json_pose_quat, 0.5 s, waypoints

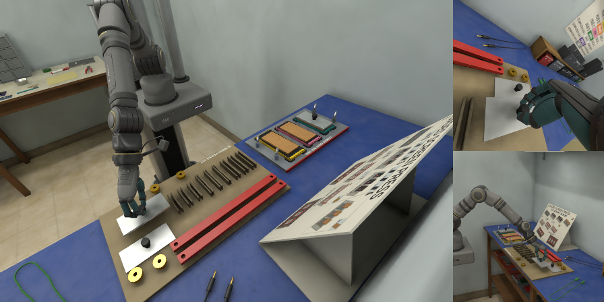R 535 -271 852, 1 0 -100, 74 -68 1, 12, tips 13 27 104, 21 51 106, 6 52 105. Base. Camera 941 -258 1288, -65 41 -64, 59 80 -9
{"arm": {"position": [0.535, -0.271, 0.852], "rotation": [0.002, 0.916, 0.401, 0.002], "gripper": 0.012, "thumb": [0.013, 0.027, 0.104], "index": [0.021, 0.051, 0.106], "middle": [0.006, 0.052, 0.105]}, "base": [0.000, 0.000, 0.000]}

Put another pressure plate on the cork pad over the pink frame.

{"arm": {"position": [0.539, -0.085, 0.881], "rotation": [0.002, 0.789, 0.614, 0.000], "gripper": 0.001, "thumb": [0.015, 0.042, 0.099], "index": [0.019, 0.043, 0.103], "middle": [0.005, 0.045, 0.102]}}
